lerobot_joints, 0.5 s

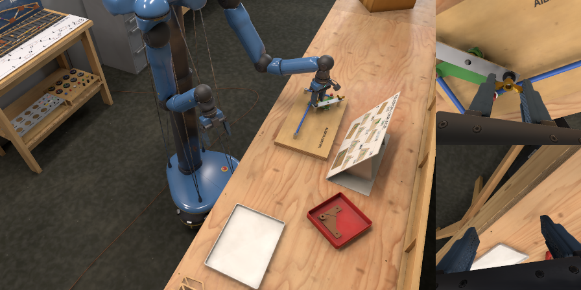R joints 0 -7 140 0 -113 18, 411 -215 169, 35 0 -94, 28 95 10, 94. L joints 15 26 87 0 -113 150, 564 347 114, 0 0 -100, -26 -97 0, 39. Torso joints 838. Base. Camera 1172 -944 1286, -49 46 -74, 72 70 -3
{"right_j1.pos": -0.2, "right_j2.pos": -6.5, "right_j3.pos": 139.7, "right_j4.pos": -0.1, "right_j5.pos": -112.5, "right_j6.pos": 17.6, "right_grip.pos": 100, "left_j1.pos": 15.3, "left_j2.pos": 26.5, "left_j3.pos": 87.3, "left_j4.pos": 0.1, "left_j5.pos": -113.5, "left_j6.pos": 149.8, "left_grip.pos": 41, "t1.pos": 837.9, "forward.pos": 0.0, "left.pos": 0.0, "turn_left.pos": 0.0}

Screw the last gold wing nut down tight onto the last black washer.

{"right_j1.pos": -0.2, "right_j2.pos": -6.5, "right_j3.pos": 139.7, "right_j4.pos": -0.1, "right_j5.pos": -112.5, "right_j6.pos": 17.6, "right_grip.pos": 100, "left_j1.pos": 15.2, "left_j2.pos": 26.1, "left_j3.pos": 86.1, "left_j4.pos": 0.1, "left_j5.pos": -111.9, "left_j6.pos": 149.8, "left_grip.pos": 0, "t1.pos": 837.9, "forward.pos": 0.0, "left.pos": 0.1, "turn_left.pos": 0.0}
